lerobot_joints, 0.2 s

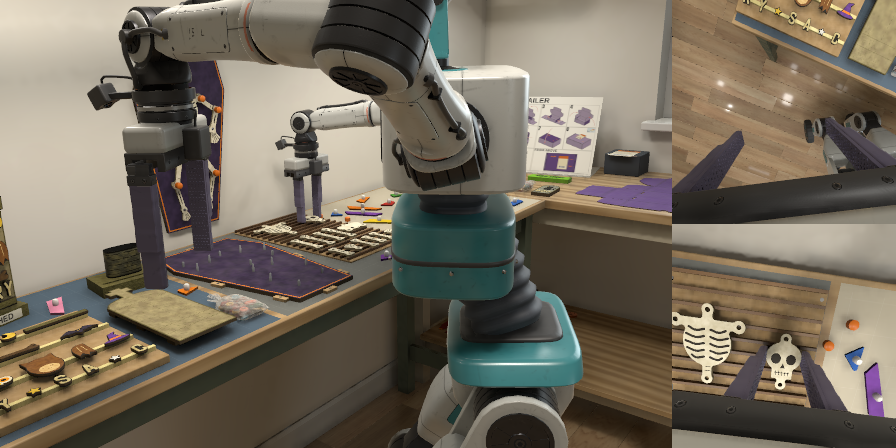R joints 74 73 -80 59 89 -83 16, 437 -628 27, 0 0 -100, -52 -86 0, 52. L joints -13 117 27 114 118 -90 34, 360 362 237, 0 0 -100, 0 -100 0, 128. Torso joints 324. Base. Camera 31 1057 478, 19 -95 -27, -98 -18 -4
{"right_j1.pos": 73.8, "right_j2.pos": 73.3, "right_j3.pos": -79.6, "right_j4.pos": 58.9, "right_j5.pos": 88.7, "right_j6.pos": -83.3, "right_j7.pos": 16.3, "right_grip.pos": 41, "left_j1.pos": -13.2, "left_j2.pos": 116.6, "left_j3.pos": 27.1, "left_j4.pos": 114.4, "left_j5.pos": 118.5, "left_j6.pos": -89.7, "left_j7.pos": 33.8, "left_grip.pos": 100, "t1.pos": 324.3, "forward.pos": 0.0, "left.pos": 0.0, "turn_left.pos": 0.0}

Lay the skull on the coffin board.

{"right_j1.pos": 75.9, "right_j2.pos": 73.4, "right_j3.pos": -78.6, "right_j4.pos": 60.0, "right_j5.pos": 87.6, "right_j6.pos": -86.3, "right_j7.pos": 17.4, "right_grip.pos": 34, "left_j1.pos": -13.2, "left_j2.pos": 116.6, "left_j3.pos": 27.1, "left_j4.pos": 114.4, "left_j5.pos": 118.4, "left_j6.pos": -89.7, "left_j7.pos": 33.8, "left_grip.pos": 100, "t1.pos": 324.3, "forward.pos": 0.1, "left.pos": 0.0, "turn_left.pos": 0.0}
